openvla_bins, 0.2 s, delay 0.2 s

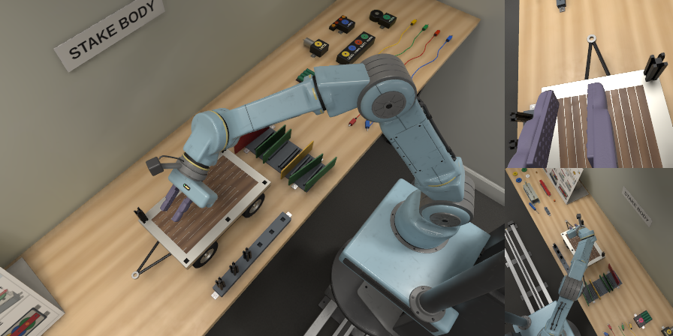R -180 83 750, -54 82 18, -74 -57 36, 26. Base. Camera 1740, -2 -51 -86

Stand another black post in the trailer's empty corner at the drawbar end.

158 144 141 128 128 128 91 128 128 128
